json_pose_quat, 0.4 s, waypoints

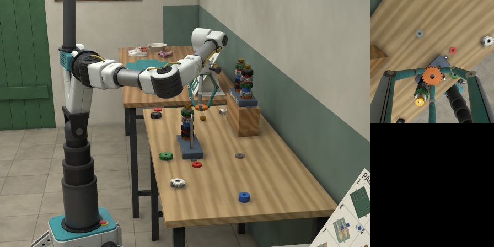R 476 -320 216, 0 0 -100, -100 4 0, 48, tips 0 -30 198, 26 16 199, -27 16 199. Base. Camera -484 -2220 917, 40 85 -34, 91 -42 0
{"arm": {"position": [0.476, -0.320, 0.216], "rotation": [0.000, 0.691, -0.723, 0.000], "gripper": 0.048, "thumb": [0.000, -0.030, 0.198], "index": [0.026, 0.016, 0.199], "middle": [-0.027, 0.016, 0.199]}, "base": [0.000, 0.000, 0.000]}

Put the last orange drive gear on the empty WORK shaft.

{"arm": {"position": [0.430, -0.318, 0.199], "rotation": [0.000, 0.691, -0.723, -0.001], "gripper": 0.033, "thumb": [0.000, -0.013, 0.194], "index": [0.002, 0.002, 0.191], "middle": [-0.003, 0.002, 0.191]}}
